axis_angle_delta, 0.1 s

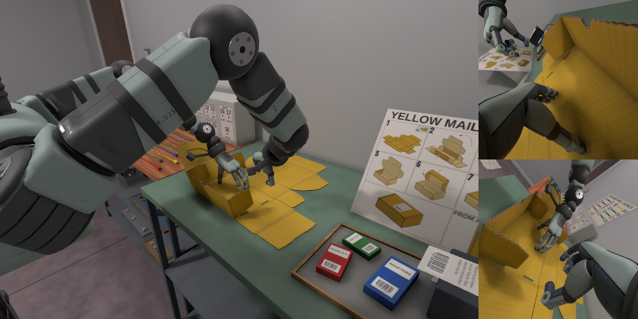R 553 -100 950, 17 14 -98, 33 92 19, 30, tips 12 10 91, 13 69 92, 5 37 63, -8 34 55. L 556 56 862, 6 -4 -100, -18 98 -5, 81, tips 12 15 101, 17 -89 104, 4 -90 105, -10 -90 102. Base. Camera 79 -575 1317, 58 70 -41, 75 -66 -6

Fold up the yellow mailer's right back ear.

right position: 4.3 -1.9 -1.8; rotation: -0.07 -0.43 0.90 6.7; gripper: 3.0; thumb: 0.0 0.0 0.0; index: 0.0 0.0 0.0; middle: -0.1 0.0 0.0; ring: 0.0 0.0 0.0
left position: -0.3 0.4 -2.1; rotation: 0.12 0.93 -0.36 1.3; gripper: 7.7; thumb: -0.4 -1.4 0.3; index: 0.0 0.0 0.0; middle: 0.2 1.3 0.2; ring: 0.0 0.0 0.0
base: 0.0 0.0 0.0
